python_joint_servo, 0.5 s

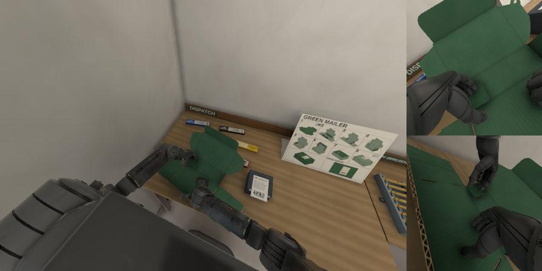R joints 25 -3 -85 71 -12 -61 75, 354 157 15, 0 4 -100, 95 31 1, 46, tips 12 10 105, 18 68 105, 3 69 105, -11 69 102, -23 71 92. L joints 1 31 -13 89 47 -52 -5, 453 255 50, -14 -21 -97, -97 24 9, 46, tips 13 -10 104, 18 -68 105, 3 -69 105, -10 -69 102, -23 -71 92. Torso joints 891. Base. Head 24 49. Camera 121 31 758, 60 26 -76, 40 -92 0
right.servo_j([0.431, -0.054, -1.480, 1.247, -0.201, -1.064, 1.302])
right.gripper.move(0.046)
right.move_thumb(0.012, 0.010, 0.105)
right.move_index(0.018, 0.068, 0.105)
right.move_middle(0.003, 0.069, 0.105)
right.move_ring(-0.011, 0.069, 0.102)
right.move_little(-0.023, 0.071, 0.092)
left.servo_j([0.018, 0.545, -0.228, 1.547, 0.821, -0.910, -0.081])
left.gripper.move(0.046)
left.move_thumb(0.013, -0.010, 0.104)
left.move_index(0.018, -0.068, 0.105)
left.move_middle(0.003, -0.069, 0.105)
left.move_ring(-0.010, -0.069, 0.102)
left.move_little(-0.023, -0.071, 0.092)
torso.move(0.891)
base.move(0.000, 0.000, 0.000)
head.move(0.411, 0.864)

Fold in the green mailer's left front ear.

right.servo_j([0.424, -0.059, -1.485, 1.220, -0.218, -1.045, 1.319])
right.gripper.move(0.043)
right.move_thumb(0.014, 0.014, 0.105)
right.move_index(0.017, 0.068, 0.105)
right.move_middle(0.003, 0.070, 0.106)
right.move_ring(-0.011, 0.068, 0.102)
right.move_little(-0.023, 0.070, 0.092)
left.servo_j([-0.062, 0.737, -0.078, 1.643, 1.032, -1.028, -0.133])
left.move_thumb(0.013, -0.011, 0.104)
left.move_index(0.017, -0.070, 0.105)
left.move_middle(0.003, -0.068, 0.105)
